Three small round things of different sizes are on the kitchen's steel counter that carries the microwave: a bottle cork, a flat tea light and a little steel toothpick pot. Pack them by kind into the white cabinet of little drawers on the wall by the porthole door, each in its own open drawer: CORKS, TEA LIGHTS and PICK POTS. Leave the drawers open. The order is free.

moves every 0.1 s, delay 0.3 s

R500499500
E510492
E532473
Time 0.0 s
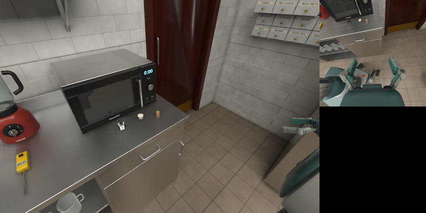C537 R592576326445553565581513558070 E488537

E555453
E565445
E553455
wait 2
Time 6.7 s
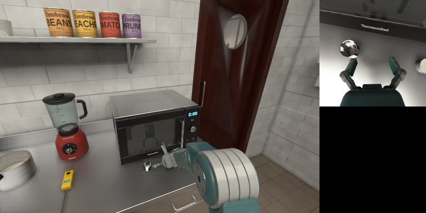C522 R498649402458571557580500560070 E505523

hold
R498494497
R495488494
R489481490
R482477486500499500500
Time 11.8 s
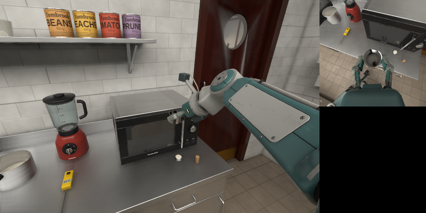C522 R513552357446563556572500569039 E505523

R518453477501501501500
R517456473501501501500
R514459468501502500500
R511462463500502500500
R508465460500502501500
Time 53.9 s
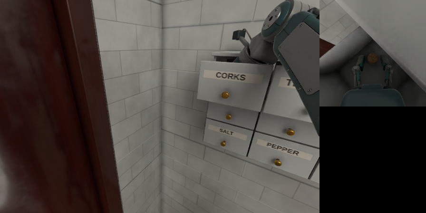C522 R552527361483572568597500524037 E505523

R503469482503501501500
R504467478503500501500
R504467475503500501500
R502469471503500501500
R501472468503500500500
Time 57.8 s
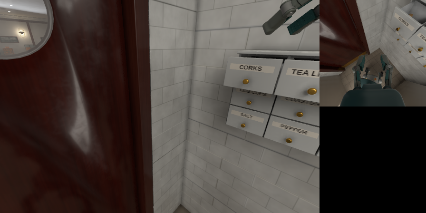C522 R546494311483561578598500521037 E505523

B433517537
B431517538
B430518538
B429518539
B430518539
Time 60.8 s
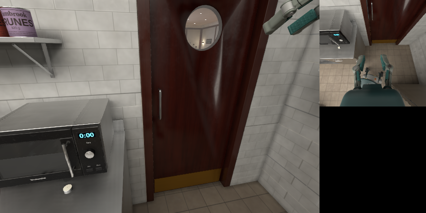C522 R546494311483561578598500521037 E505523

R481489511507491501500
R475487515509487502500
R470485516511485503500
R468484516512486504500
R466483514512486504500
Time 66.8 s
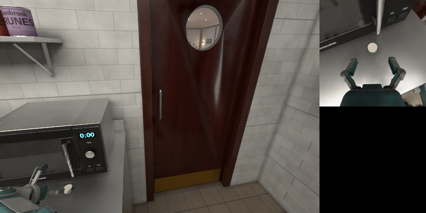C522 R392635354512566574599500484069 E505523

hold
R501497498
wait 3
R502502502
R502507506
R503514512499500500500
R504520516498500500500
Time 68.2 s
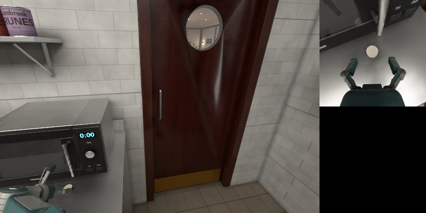C522 R393644361513567573599500483069 E505523

R502504503
hold
hold
hold
R501498499500500500462
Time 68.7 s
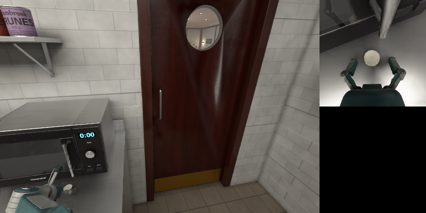C522 R394651366513568572599499483069 E505523

hold
hold
hold
hold
hold
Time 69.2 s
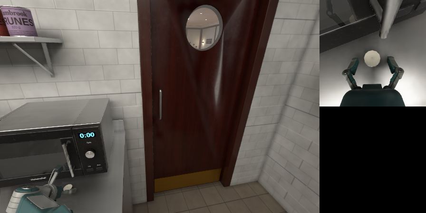C522 R394651366513568572599499484058 E505523

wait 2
R501499499500500500490
hold
R501497498
R501494496
R500486492
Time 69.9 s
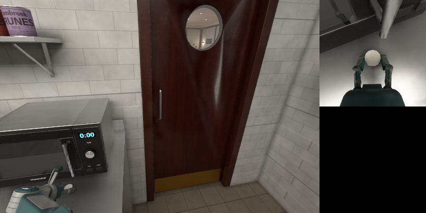C522 R394651366513568572599499483036 E505523

R499478487
R499471481502500500500
R500464476503500500500
R504461475502501500500
R512461479502502500500
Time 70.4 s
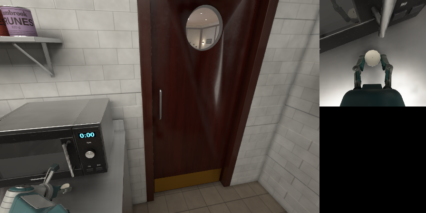C522 R393645362512568573599499484036 E505523

R523462486502502500500
R533461491501502500500
R540462496500503500500
R543463498500503500500
R544463499500503499500
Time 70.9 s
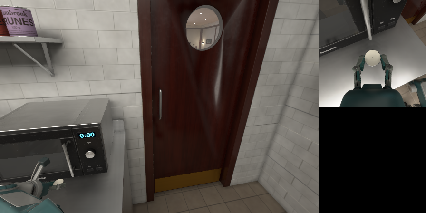C522 R400625352514564575598500482036 E505523

R545463498500504499500
R544463496500504500500
R544462496501504500500
R544463495
R543464494500503499500
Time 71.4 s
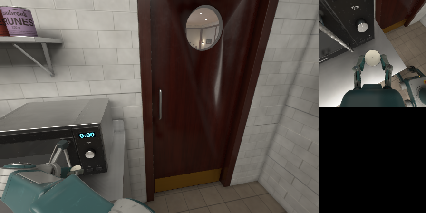C522 R421608351517564575597500477036 E505523

R543463494500504500500
R543462493500504500500
R543463492500504499500
R542463490500504499500
R543462490501504500500
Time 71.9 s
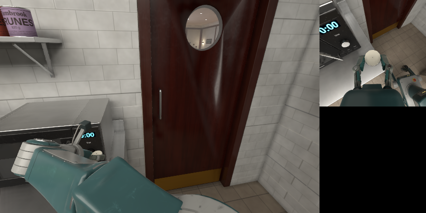C522 R447586348522563574596501471036 E505523

R542462489501504500500
R542463488500504500500
R542463488500504499500
R541462488500504499500
R540462487501504500500
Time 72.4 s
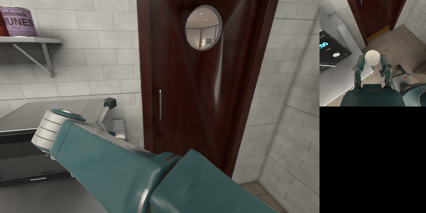C522 R469566343527563573593501464036 E505523

R539460489501504500500
R538458491500505499500
R536457493500506499500
R534456495501506500500
R535455495501506500500
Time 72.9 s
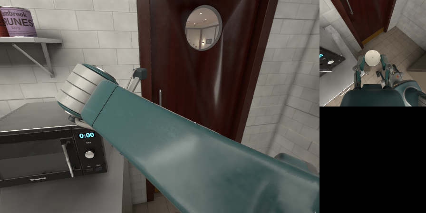C522 R489548337532562572591501459036 E505523

R536457493501506499500
R538459489501507499500
R539462484501507500500
R540465479500506500500
R540470475500506499500
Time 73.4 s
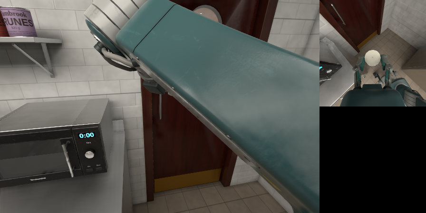C522 R508525334540561568586500449036 E505523

R540473470501506499500
R539475467501505500500
R537477467500505500500
R532480470500505500500
R525485477500504499500
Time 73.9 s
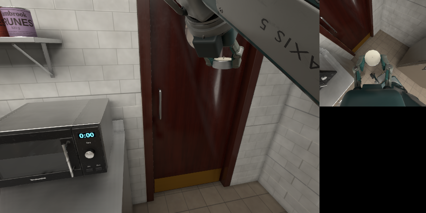C522 R529507322548561563580500439036 E505523

R517490484
R509495492500501500500
R504497496500501500500
hold
R501499500
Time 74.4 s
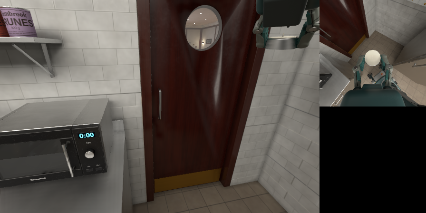C522 R544498307552560560575500434036 E505523

hold
B501500499
B505500497
B511499493
B516498489
B521498485
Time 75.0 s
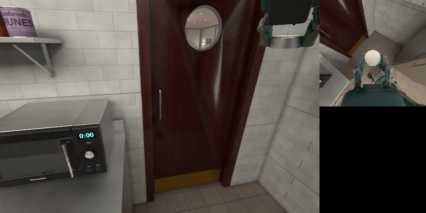C522 R545498307553560560575500434036 E505523

B527498482
B532498478
B537497475
B541496472
B546495468
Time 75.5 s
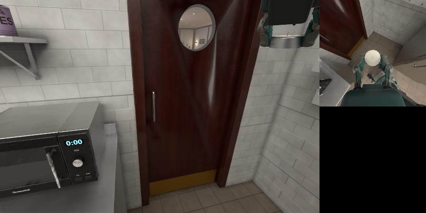C522 R545498307553560560575500434036 E505523

B550495465
B553495463
B557494461
B561494458
B564493456
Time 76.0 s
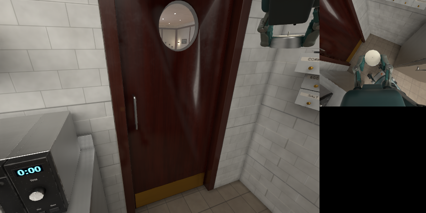C522 R545498307553560560575500434036 E505523

B565493455
B568492453
B570492452
B571492450
B571492450
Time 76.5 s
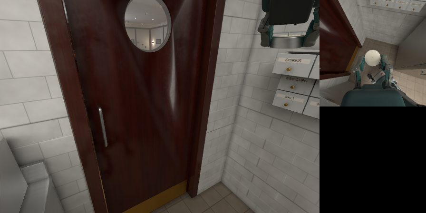C522 R545498307553560560575500434036 E505523

B572492450
B572492450
B572492450
B572492450
B570492452
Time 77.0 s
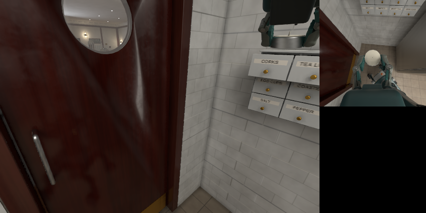C522 R545498307553560560575500434036 E505523

B569492452
B567493454
B564494456
B562494457
B559494459
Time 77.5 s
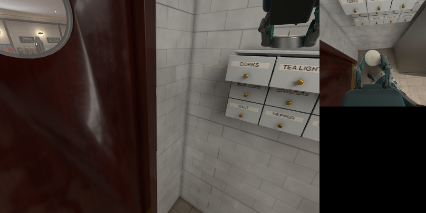C522 R545498307553560560575500434036 E505523

B556494461
B552494464
B548495466
B544496469
B539497473
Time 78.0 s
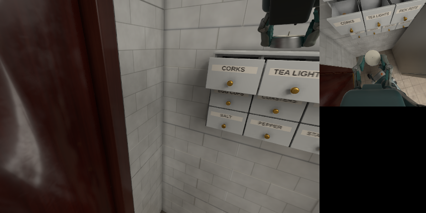C522 R545498307553560560575500434036 E505523

B535497476
B530497479
B524498483
B519499487
B514499490
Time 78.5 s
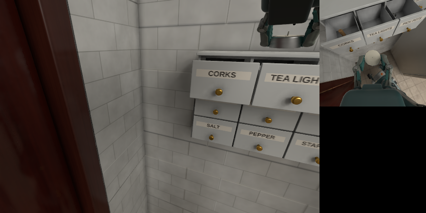C522 R545498307553560560575500434036 E505523

B509499494
hold
hold
hold
hold
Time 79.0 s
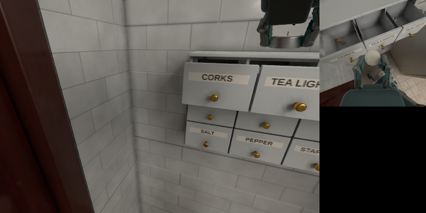C522 R545498307553560560575500434036 E505523

R505499504500502500500
R510500509499503501500
R516502516499506502500
R523504523499509502500
R527504528498511502500
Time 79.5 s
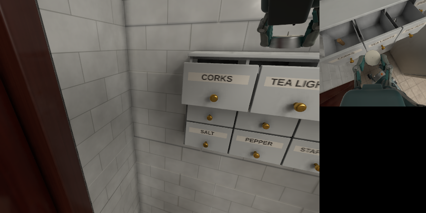C522 R545498307553560559575500433036 E505523

R530505531498512503500
R531505532498513503500
R530506530498512502500
R528510525498511502500
R525513520498510503500
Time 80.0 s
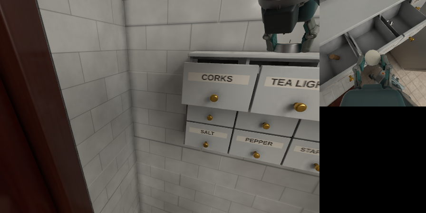C522 R558500321559565547562501421036 E505523

R522517515498508504500
R520521510498506504500
R519522507498506504500
R518522507498506504500
R517523507499505504500
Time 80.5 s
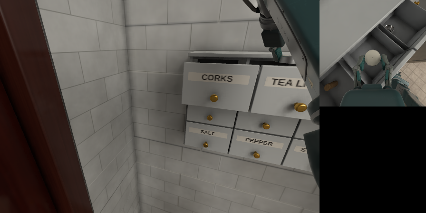C522 R572507334563571532545500411036 E505523

R516522506499504503500
R513520505499503503500
R510519505499502502500
R507516503499501501500
R505513502500500501500
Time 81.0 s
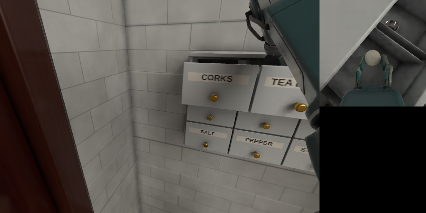C522 R581520338561576523536500407036 E505523

R504509501500500501500
R503506500
R502504500
hold
hold
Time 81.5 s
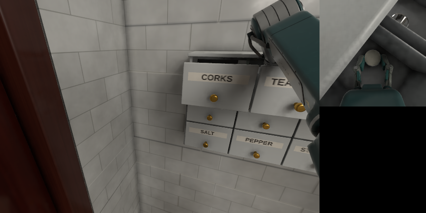C522 R585530341559578521534500406036 E505523

hold
R501499499500500500500
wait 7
R501499499500500500516
hold
hold
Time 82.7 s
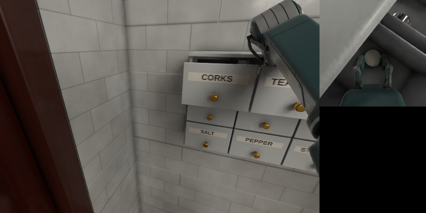C522 R585530341560577522534500406036 E505523

hold
hold
R500497499
R500495498500500501500
R498490497
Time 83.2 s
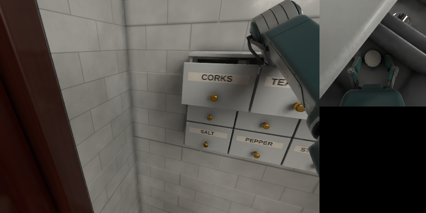C522 R585530341560577521534500406052 E505523

R496483495500500500500
R491476493500499498500
R487471491501497497500
R482467489502495496500
R479465488502493495500
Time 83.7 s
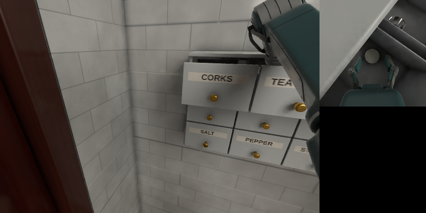C522 R584526340559578521534500406052 E505523

R477466486502492495500
R474468483503491495500
R472474477503490495500
R470480470503488495500
R468486464503487496500
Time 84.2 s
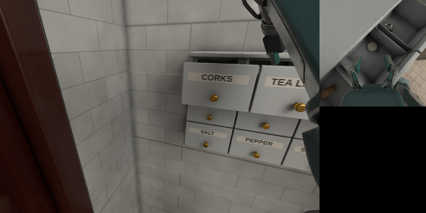C522 R572507333563571532545500411052 E505523

R467491461503486496500
R469494462503487497500
R474495466503488498500
R482496477501491499500
R489497486500495499500
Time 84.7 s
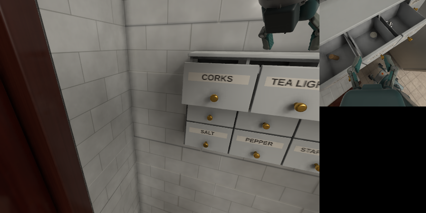C522 R554499316559563550565500424052 E505523

R495499494500498500500
hold
hold
hold
hold
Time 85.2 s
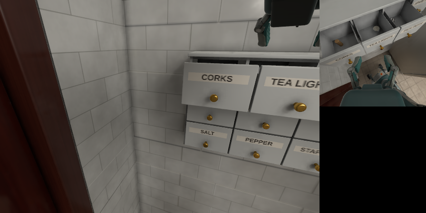C522 R546498307555560558573500432052 E505523

hold
R501500500
hold
R501499500
hold
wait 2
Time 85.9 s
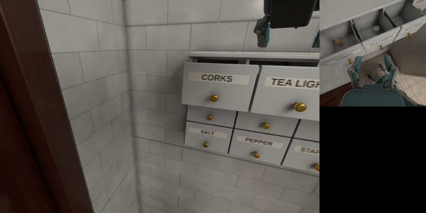C522 R546499307554561558573500432052 E505523

hold
hold
hold
hold
hold
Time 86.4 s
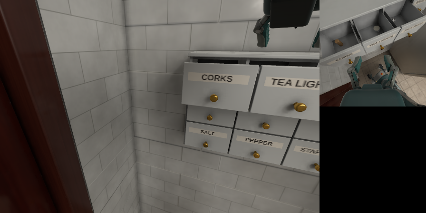C522 R546499307554561558573500432052 E505523

hold
hold
hold
hold
hold
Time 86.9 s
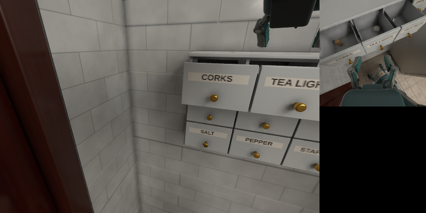C522 R546499307554561558573500432052 E505523

done
